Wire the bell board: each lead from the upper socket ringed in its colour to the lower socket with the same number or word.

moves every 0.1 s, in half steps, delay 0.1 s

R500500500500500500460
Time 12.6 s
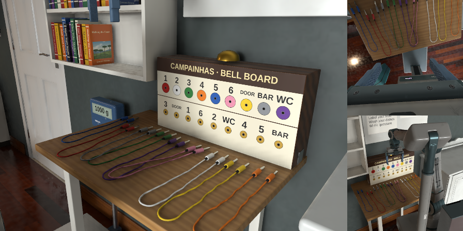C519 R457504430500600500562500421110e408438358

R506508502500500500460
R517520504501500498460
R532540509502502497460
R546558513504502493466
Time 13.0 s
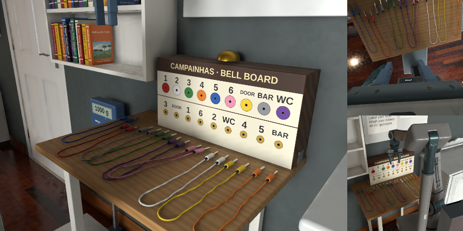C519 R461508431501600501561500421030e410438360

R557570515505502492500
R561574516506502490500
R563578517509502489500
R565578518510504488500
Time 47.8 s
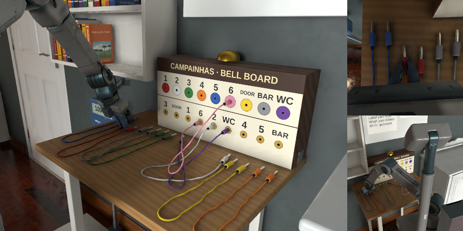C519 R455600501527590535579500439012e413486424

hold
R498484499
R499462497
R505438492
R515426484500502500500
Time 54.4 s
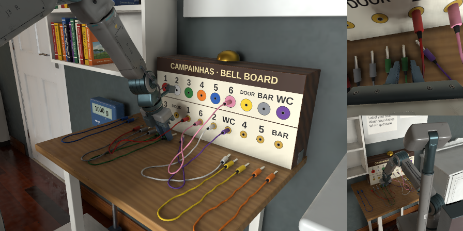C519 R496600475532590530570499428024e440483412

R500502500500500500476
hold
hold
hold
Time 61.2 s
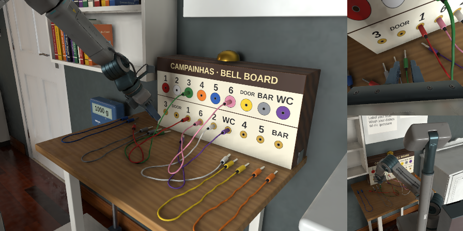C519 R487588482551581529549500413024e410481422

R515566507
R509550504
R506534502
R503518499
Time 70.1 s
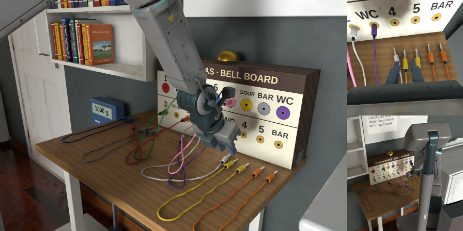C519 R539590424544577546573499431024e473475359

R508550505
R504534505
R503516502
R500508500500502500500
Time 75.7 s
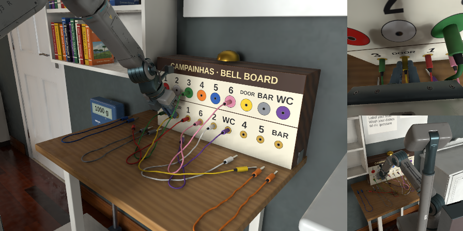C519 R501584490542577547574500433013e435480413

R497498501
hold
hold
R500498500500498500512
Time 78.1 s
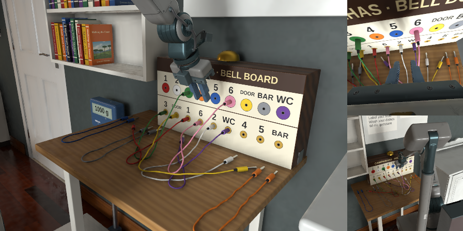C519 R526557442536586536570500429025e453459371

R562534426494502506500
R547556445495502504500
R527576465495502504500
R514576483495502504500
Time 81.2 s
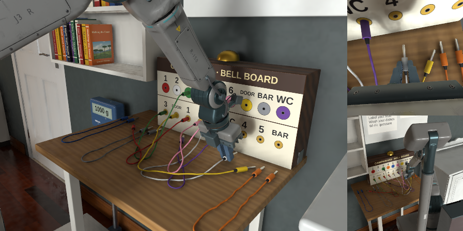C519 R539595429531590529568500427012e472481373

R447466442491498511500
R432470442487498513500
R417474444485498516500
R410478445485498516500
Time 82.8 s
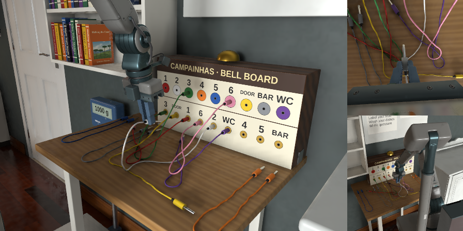C519 R484569440516597517574500432012e439453377

R513472606515498488500
R517472603515498488500
R515470602516498486500
R515472602515500488500
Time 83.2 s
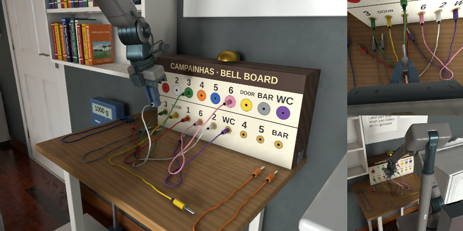C519 R488563463524593528575500433012e437457387

R521484594511500490500
R529496580506500494500
R529504559
R523508538501500498500
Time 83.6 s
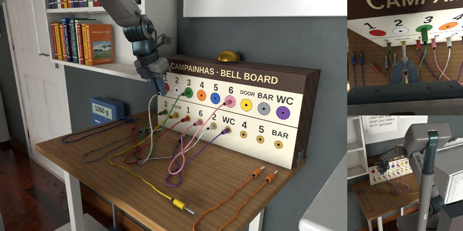C519 R492561479528590532574500433012e438463394

R513504518
hold
hold
hold
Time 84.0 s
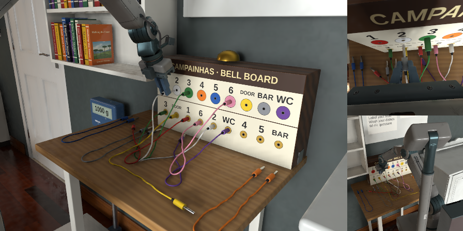C519 R495562483529590533575500433012e440467398

R504500505
R508500510
R511500512499500502500
R513502513
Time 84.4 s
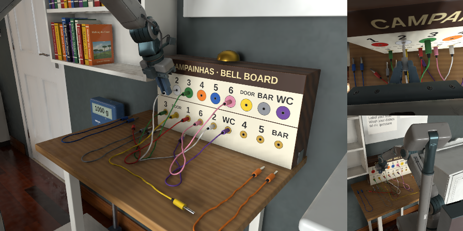C519 R496562485528590532575500433012e441468399

R517500518
R519500519
R520500520
R523500524
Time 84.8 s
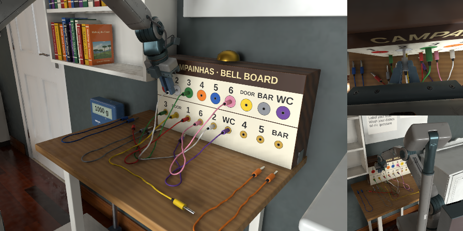C519 R499562488528591531575500433012e443471401

R523500527
R527500529
R521502523
R514500516
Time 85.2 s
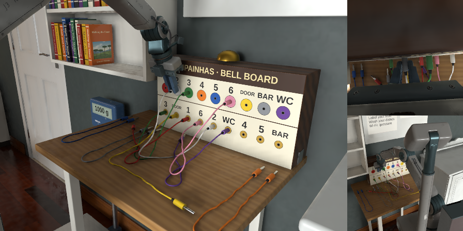C519 R501562490527591530575500433012e445476403

R506500509
R500500500
R498500499
hold
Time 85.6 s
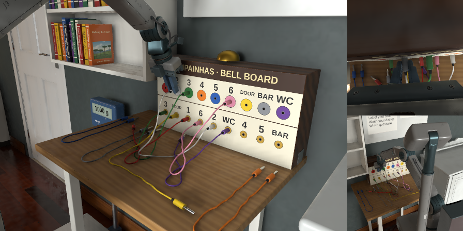C519 R501562490528591532575500433012e445475403

hold
R500500500500500500512
hold
hold
hold
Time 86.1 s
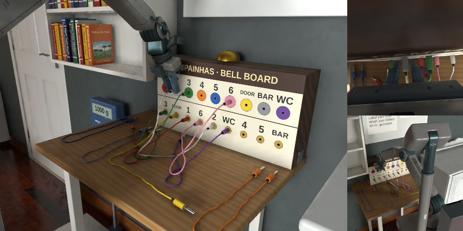C519 R501562490528590532575500433024e444475402

R498492496
R493478493
R474470495
R451472506
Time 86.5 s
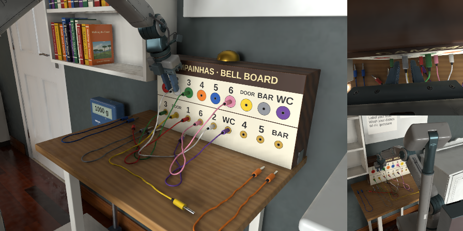C519 R500559489528590532575500433024e444473401

R430490524
R422514540501500498500
R419534548
R420538551500498500500
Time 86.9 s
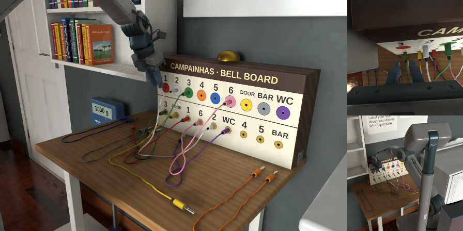C519 R483560497529590532575500433024e433470406

R419536553
R420536551
R418538550
R418536550501498498500e462532537
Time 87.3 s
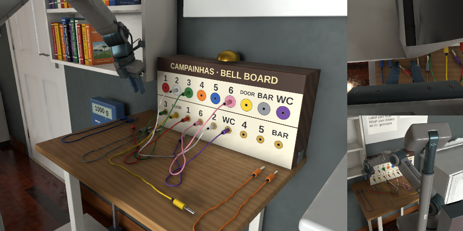C519 R465568508528590533575500434024e424476415

R422534547
R429532545
R440528538
R458520525
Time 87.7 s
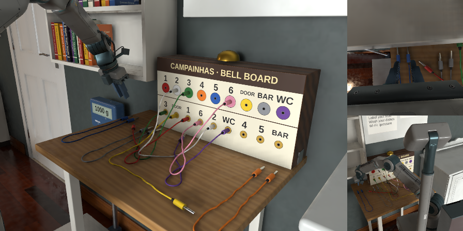C519 R451575517528590533576500435024e418482421

R477510514
hold
hold
hold
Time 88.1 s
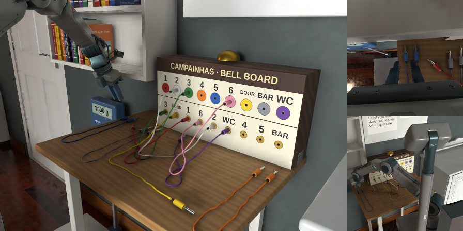C519 R446577520529590533576500435024e414486424

hold
R503516502
R506534506
R510556511
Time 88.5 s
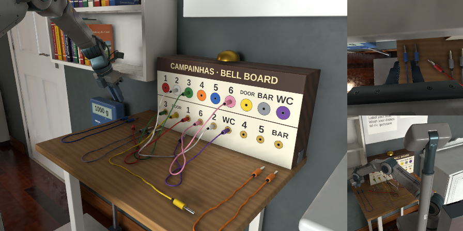C519 R447579521528590533576500435024e415486424

R511570512
R511574512
R510566511
R507550507
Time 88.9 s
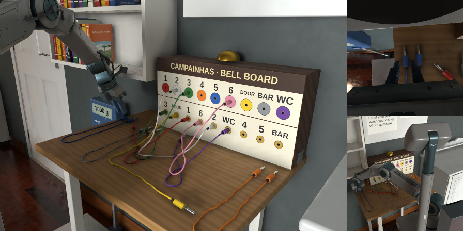C519 R449594523528590533576500435024e416497429

R507532504
R503516502
hold
hold
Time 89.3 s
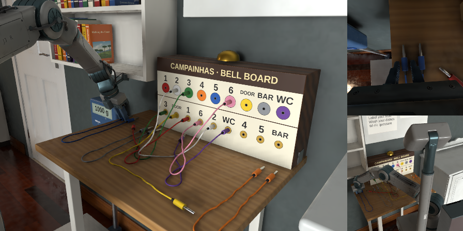C519 R450600524528590533576500435024e417503431

R500498500500500500476
hold
hold
hold
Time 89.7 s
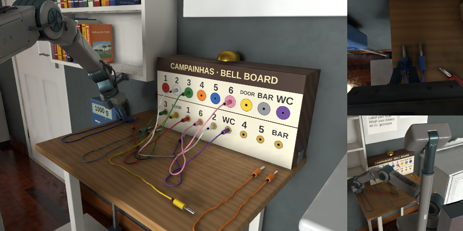C519 R450600524528590533576500435012e417504431

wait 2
R499480497
R500458496
R507436485
R519426474
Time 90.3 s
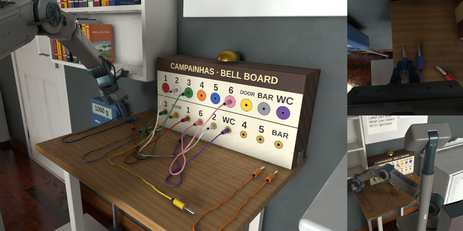C519 R450594524529590533576500435012e417500430

R539424458
R556430443500502500500
R565434435
R565434435
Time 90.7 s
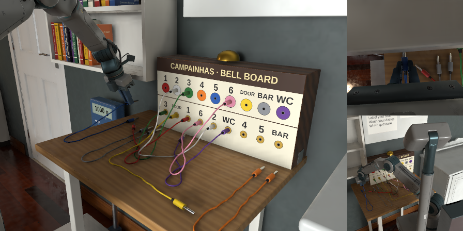C519 R461576512529590534575500434012e422481419

R565434435
R565434435
R564434437
R565434435
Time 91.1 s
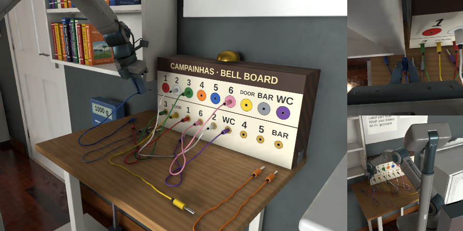C519 R474564499529590534575500434012e428471410

R568444432
R572456428
R576476425
R577494424499502502500
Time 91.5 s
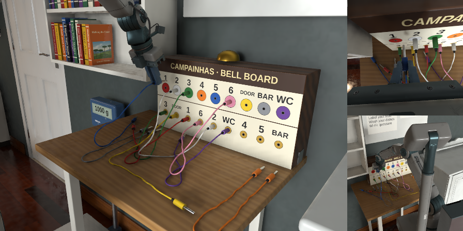C519 R489553484529590534575500434012e434462396

R580504420
R580508420
R581512421
R577520424
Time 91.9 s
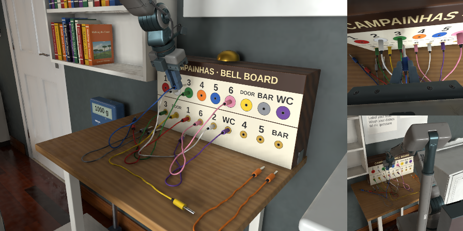C519 R508554464529590533575500434012e445460384

R576528433
R571532448
R553530480e543528489
R533524507
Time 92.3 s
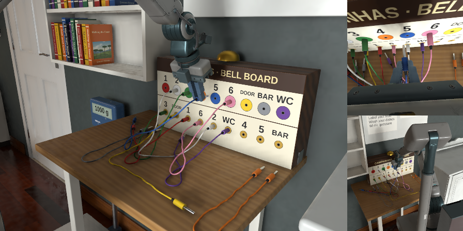C519 R523560454529590533575500434012e455465378

R516512512
hold
hold
hold
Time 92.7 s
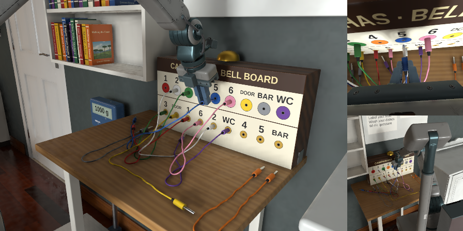C519 R525562455529590533575500434012e457467379

R504500505
R509500508
R511500512
R514500516
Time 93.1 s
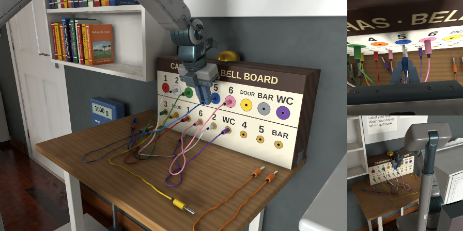C519 R526562456529590533575500434012e458468380

R515500517
R519500519
R519500522
R521500523
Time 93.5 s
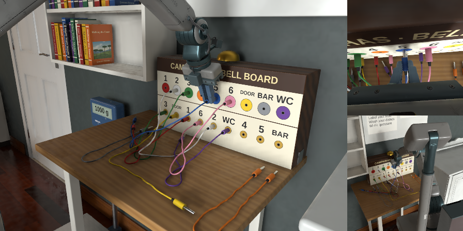C519 R530562461528590532575500434012e460473383

R523500524
R525502528
R519502519
R514502516
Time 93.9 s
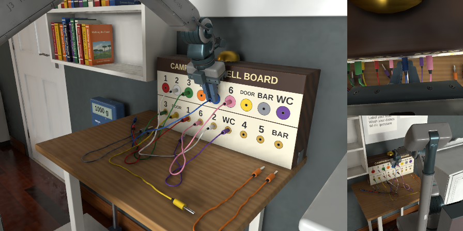C519 R532562463527591531575500434012e462476385

R507502507
R500500500
R498500499
hold
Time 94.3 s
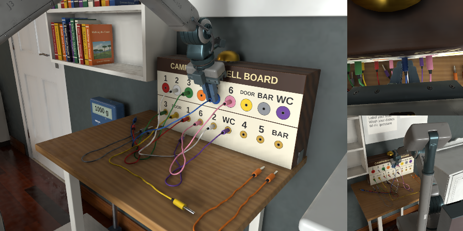C519 R532562463529590532575500434012e461475385

hold
R500500500500500500512
hold
hold
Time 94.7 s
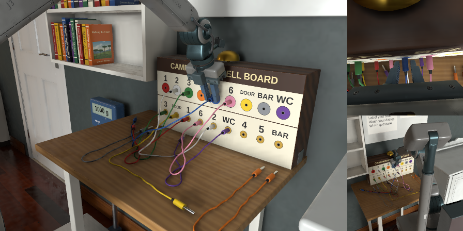C519 R532562463529590532575500433024e461474385

hold
R498492496
R494478491
R496464473
R504458450503500499500
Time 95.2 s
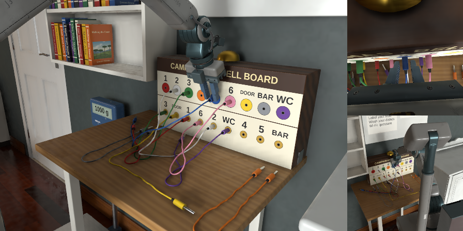C519 R531560462529590533575500434024e460473384

R518466431504500498500
R532486421506500494500
R541506417507500493500
R544516417509500494500
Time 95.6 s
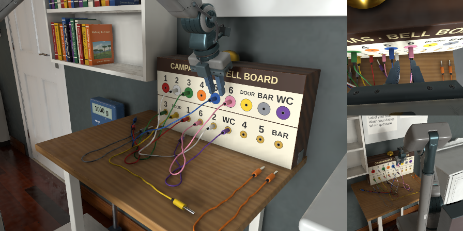C519 R535553448531588535575500433024e459466373

R543528418510500492500
R539544425511500490500
R535554430511500490500
R534556432508500491500
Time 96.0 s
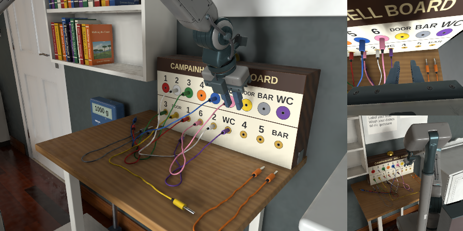C519 R545561429537583542575500433024e467467356

R533556433508500491500
R531556437509500494500
R527546446506500494500
R519532462
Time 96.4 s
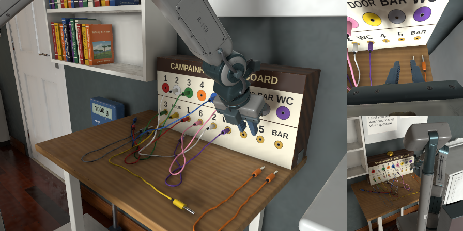C519 R552573415542578547575500433024e475475343

R510518480501500498500
hold
hold
hold
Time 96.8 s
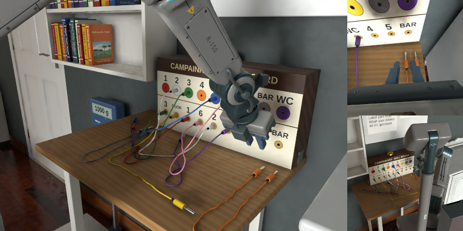C519 R554577411543577547575499434024e476477340

hold
R503516502
R506534506
R509558513
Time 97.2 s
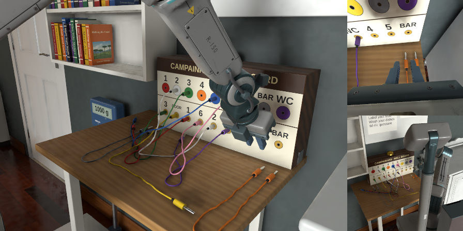C519 R554578411543577547575499434024e477478340

R510570514
R510574514
R510566511
R506550509
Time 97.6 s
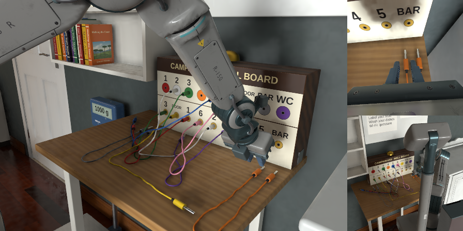C519 R556592414543577547575500434024e482488344

R506532506
R501516503
R500506500
hold
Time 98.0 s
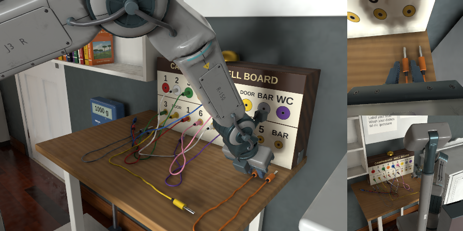C519 R557600415543577548575499434024e485494346

R500502500500500500476
hold
hold
hold
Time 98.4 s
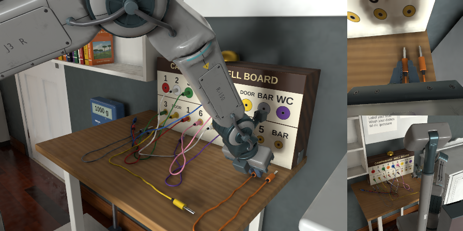C519 R557600415543577548575499434012e485494346

hold
hold
R500486500
R497466501
R488444507
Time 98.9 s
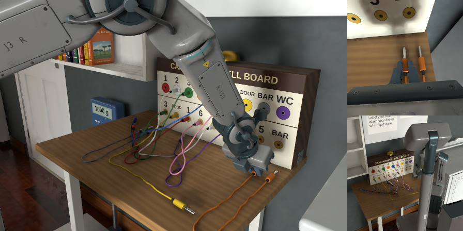C519 R557596415543577548575499433012e484492346

R478436516
R460446543
R447464568
R448478581
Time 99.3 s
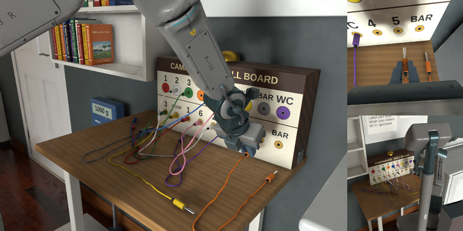C519 R551586422543577548575499434012e479483349

R459488576
R486500555
R507510533
R509510515
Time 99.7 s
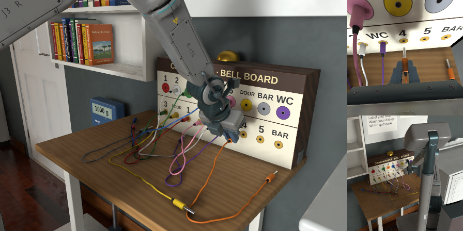C519 R545585437543577547575499433012e474480365

R504502505
hold
hold
hold
